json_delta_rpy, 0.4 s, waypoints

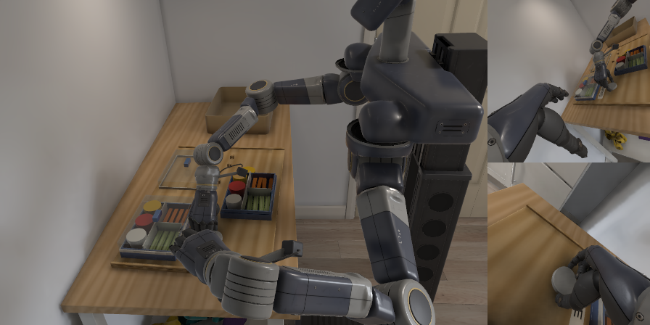R 486 113 25, 0 0 -100, 0 100 0, 37, tips 15 11 125, 14 81 126, 6 43 74, -10 40 66, -22 39 59. L 403 438 248, 26 -31 -91, -59 70 -41, 96, tips 15 12 123, 21 -106 124, 4 -106 125, -13 -107 122, -28 -104 102. Base. Camera 231 926 788, 15 -84 -52, -99 -14 -6

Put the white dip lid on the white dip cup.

{"right": {"position": {"x": -3.7, "y": -14.3, "z": 39.3}, "rotation": {"roll": -0.2, "pitch": 0.1, "yaw": 5.4}, "grip": 0.20, "thumb": {"thumb_x": 0.4, "thumb_y": 5.6, "thumb_z": -0.5}, "index": {"index_x": 0.9, "index_y": -6.6, "index_z": -0.4}, "middle": {"middle_x": 0.0, "middle_y": 0.0, "middle_z": -0.9}, "ring": {"ring_x": 0.0, "ring_y": 0.0, "ring_z": -0.9}, "little": {"little_x": 0.3, "little_y": 0.0, "little_z": -0.1}}, "left": {"position": {"x": 0.1, "y": 0.1, "z": -0.2}}}
